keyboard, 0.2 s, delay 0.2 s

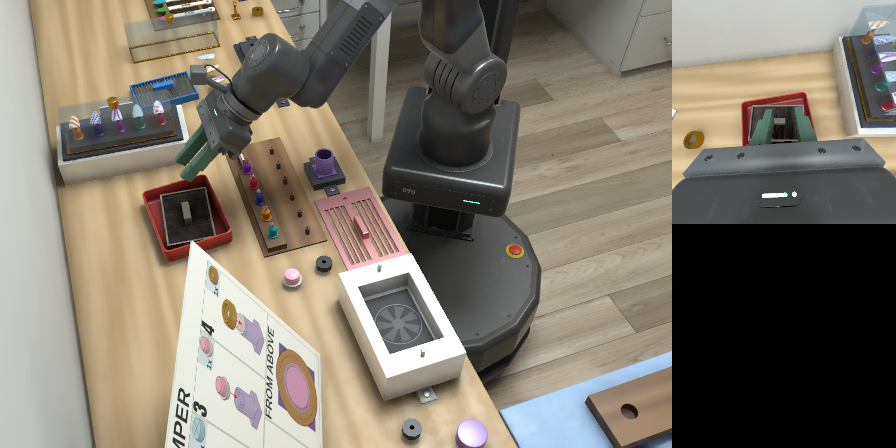R -236 822 869, -67 70 -25, -34 2 94, 30. Camera 932, 1 74 67, 100 -1 0

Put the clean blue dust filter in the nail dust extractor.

> d12 w45
